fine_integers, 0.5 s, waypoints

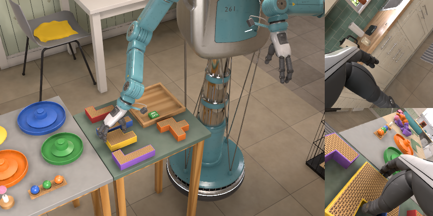R 250 -580 41, 0 0 -100, 23 -97 0, 73, tips 15 4 125, 21 92 126, 4 92 125. L 472 -28 413, 0 0 -100, -100 0 0, 96, tips 15 12 123, 21 -106 124, 4 -106 125. Base. Camera 1440 -773 1237, -71 24 -66, 31 95 1
25038,-57986,4095,31166,3620,-55,7306,1541,415,12478,2069,9198,12554,389,9245,12510,47224,-2763,41268,22228,-22197,-11,9600,1521,1198,12310,2118,-10567,12424,409,-10621,12529,0,0,0

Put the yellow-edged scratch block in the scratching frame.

22511,-55878,9385,30014,9138,-80,5815,1639,3021,12266,2013,7491,12566,412,8175,12434,47208,-2753,41276,22229,-22198,-7,9600,1521,1198,12310,2118,-10567,12423,409,-10621,12529,8,11,1
